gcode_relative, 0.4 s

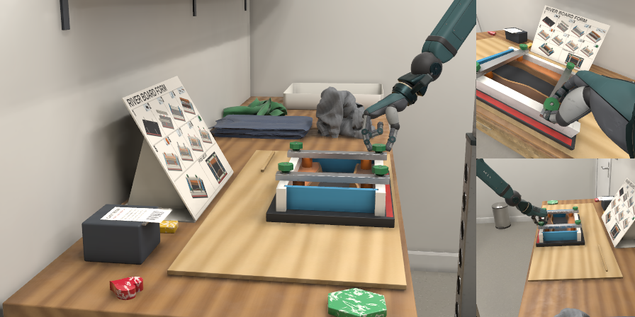R 349 -403 113, 44 1 -90, 2 -100 0, 16, tips 16 25 124, 16 67 126, 7 44 63. Base. Camera 1992 -431 462, -96 -19 -23, -19 98 -1

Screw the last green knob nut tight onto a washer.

G91 G1 X-0.4 Y-0.3 Z0.1 A0.0 B0.0 C0.0 S29.8
M100 (thumb) -0.2 -8.9 0.0
M100 (index) -0.3 10.8 -0.7
M100 (middle) 0.0 -0.1 6.0
